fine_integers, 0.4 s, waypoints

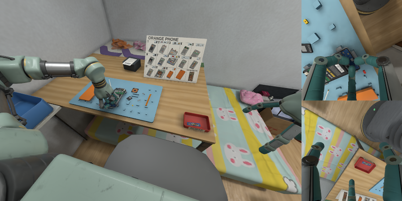R 334 -307 198, 0 0 -100, 0 100 0, 142, tips 0 -82 147, 71 41 147, -71 41 147. L 407 357 33, 0 0 -100, -100 -1 0, 14, tips 0 15 133, 13 -7 133, -13 -7 133. Base. Camera 100 21 500, 64 17 -75, 26 -97 0
33396,-30744,19766,-41,-31387,3,14210,0,-8184,14667,7070,4081,14674,-7073,4081,14673,40665,35701,3347,22316,-22090,2,1430,0,1514,13270,1312,-731,13298,-1346,-725,13280,0,0,0

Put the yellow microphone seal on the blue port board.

33387,-30736,19772,-40,-31385,5,14210,0,-8180,14669,7067,4080,14675,-7068,4078,14675,42936,29035,3962,27323,-15295,-221,1451,0,1457,13280,1322,-740,13292,-1299,-704,13294,-2,2,-4
